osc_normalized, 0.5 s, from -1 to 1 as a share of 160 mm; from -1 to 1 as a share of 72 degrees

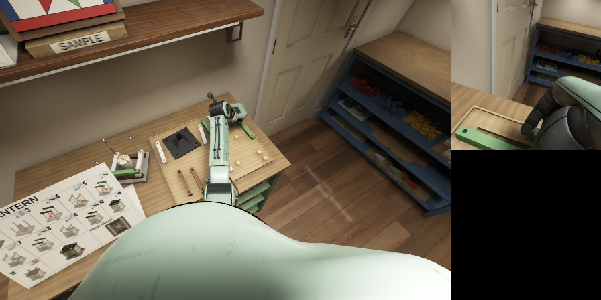R 747 -280 71, 42 7 -91, 15 -99 -1, 12, tips 20 34 149, 21 78 150, 8 52 89, -14 48 80. Base. Camera 97 -23 806, 52 -18 -83, -33 -95 0

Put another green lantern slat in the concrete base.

[0.004, 0.010, -0.200, -0.006, 0.002, 0.000, 0.79, 0.000, 0.000, 0.000, 0.000, 0.000, 0.000, 0.000, 0.000, 0.000, 0.000, 0.000, 0.000, 0.000, 0.000, 0.000]
